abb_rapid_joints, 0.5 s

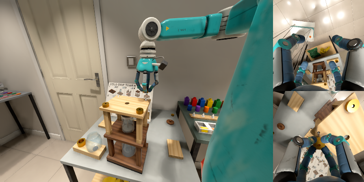R joints 45 90 -46 126 -88 84 -156, 344 -384 357, 1 1 -100, 92 40 1, 19, tips 0 -14 123, 16 0 122, 0 18 123, -16 0 123. L joints 75 88 -41 129 -62 104 115, 307 320 527, 1 0 -100, 63 77 0, 77, tips 0 45 123, 45 0 123, 0 -46 123, -46 0 123. Torso joints 589. Base. Head -50 20. Camera 136 -71 484, 61 -72 -34, -77 -64 0
T_ROB_R: MoveAbsJ [45.2,90.0,-45.9,126.1,-88.0,84.1,-155.7], vmax, fine, tool0;
T_ROB_R: g_MoveTo 18.5;
T_ROB_R: Set_thumb [0.0,-14.1,122.9];
T_ROB_R: Set_index [15.8,0.0,122.0];
T_ROB_R: Set_middle [0.0,17.8,122.8];
T_ROB_R: Set_ring [-16.2,0.0,122.8];
T_ROB_L: MoveAbsJ [75.1,88.2,-41.3,128.9,-62.4,104.0,114.8], vmax, fine, tool0;
T_ROB_L: g_MoveTo 77.5;
T_ROB_L: Set_thumb [0.0,45.4,122.7];
T_ROB_L: Set_index [45.0,0.0,122.7];
T_ROB_L: Set_middle [0.0,-45.5,122.8];
T_ROB_L: Set_ring [-46.0,0.0,123.3];
Set_torso [589.1];
Set_base [0.0,0.0,0.0];
Set_head [-49.9,19.9];

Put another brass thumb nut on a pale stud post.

T_ROB_R: MoveAbsJ [43.7,89.8,-46.7,127.3,-90.3,82.7,-154.6], vmax, fine, tool0;
T_ROB_R: g_MoveTo 3.6;
T_ROB_R: Set_thumb [0.0,10.5,106.3];
T_ROB_R: Set_index [-14.4,0.0,99.9];
T_ROB_R: Set_middle [-2.0,-16.2,99.3];
T_ROB_R: Set_ring [17.0,0.0,98.7];
T_ROB_L: g_MoveTo 77.7;
T_ROB_L: Set_thumb [0.0,45.3,122.7];
T_ROB_L: Set_index [45.3,0.0,122.5];
T_ROB_L: Set_middle [0.0,-46.1,122.7];
T_ROB_L: Set_ring [-46.0,0.0,123.4];
Set_base [0.2,0.0,0.0];
